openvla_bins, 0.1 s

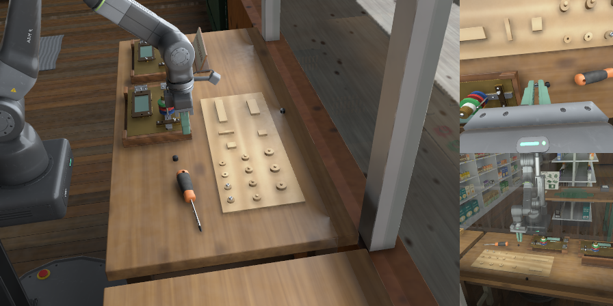R -117 -67 1309, 4 79 61, 15 60 -79, 8. Base. Camera 815, -4 -79 -61

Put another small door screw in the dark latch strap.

116 121 139 128 128 128 12 128 128 128
